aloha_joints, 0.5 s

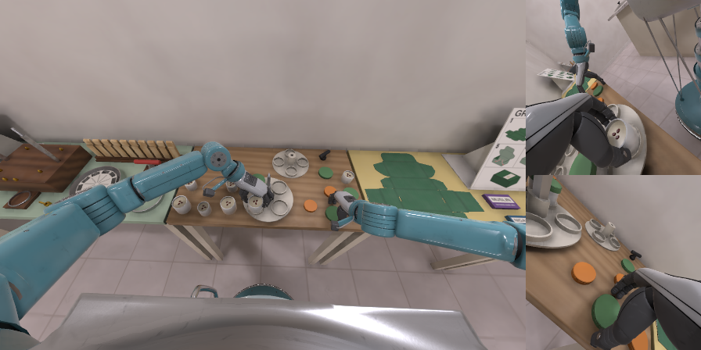R joints 55 59 -92 120 11 -61 86, 410 -241 796, 0 0 -100, 100 0 0, 73, tips 15 2 124, 21 91 125, 4 91 126. L joints 54 28 -67 92 79 -64 -48, 419 37 839, 1 -1 -100, 14 99 0, 45, tips 15 -15 124, 21 -76 125, 4 -75 125. Torso joints 326. Base. Head 2 53. Camera 136 3 1373, 60 2 -80, 4 -100 0
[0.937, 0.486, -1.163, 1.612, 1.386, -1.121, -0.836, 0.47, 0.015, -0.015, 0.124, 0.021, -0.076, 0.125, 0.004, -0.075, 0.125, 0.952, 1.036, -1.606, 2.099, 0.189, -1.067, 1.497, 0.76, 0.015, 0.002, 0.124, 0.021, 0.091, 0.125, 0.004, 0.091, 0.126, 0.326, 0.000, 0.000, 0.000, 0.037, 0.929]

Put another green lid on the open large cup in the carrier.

[0.937, 0.486, -1.163, 1.612, 1.385, -1.121, -0.836, 0.33, 0.015, -0.018, 0.124, 0.021, -0.074, 0.125, 0.004, -0.075, 0.125, 0.952, 1.036, -1.606, 2.099, 0.189, -1.067, 1.497, 0.66, 0.015, 0.007, 0.124, 0.021, 0.084, 0.125, 0.004, 0.086, 0.126, 0.326, 0.000, 0.000, 0.000, 0.037, 0.929]
